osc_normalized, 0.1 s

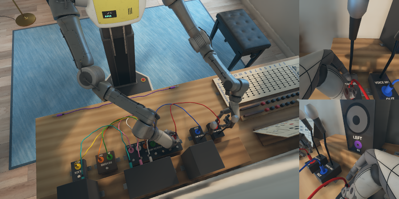R 717 151 106, -28 60 -75, 91 41 -1, 9, tips 16 33 134, 17 68 135, 7 47 80, -11 44 72. L 716 425 105, 7 -59 -81, -97 -21 7, 8, tips 16 -33 134, 17 -69 135, 6 -46 80, -11 -43 71. Base. Camera 947 -96 1074, -44 16 -88, 28 96 4

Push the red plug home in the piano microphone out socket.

[0.000, 0.000, 0.000, 0.000, 0.000, 0.000, 0.93, 0.003, 0.014, 0.000, 0.000, -0.009, 0.000, 0.000, 0.000, 0.000, 0.000, 0.000, 0.000, 0.000, 0.000, 0.000, 0.000, 0.000, 0.000, 0.94, 0.000, -0.009, 0.000, 0.000, 0.009, 0.000, 0.000, 0.000, 0.000, 0.000, 0.000, 0.000, 0.000, 0.000, 0.000]
